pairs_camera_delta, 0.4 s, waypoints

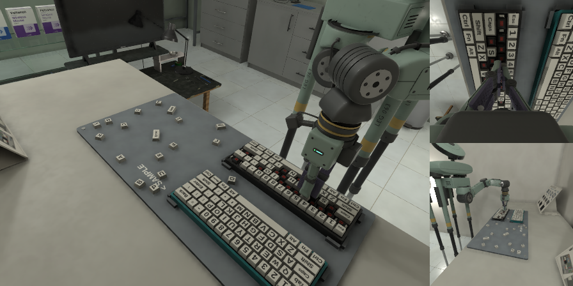R 189 91 521, -8 78 62, -70 40 -59, 0. Camera 440, 8 -78 -62

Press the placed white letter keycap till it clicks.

position x=+0 y=+4 z=+3 grip=+1
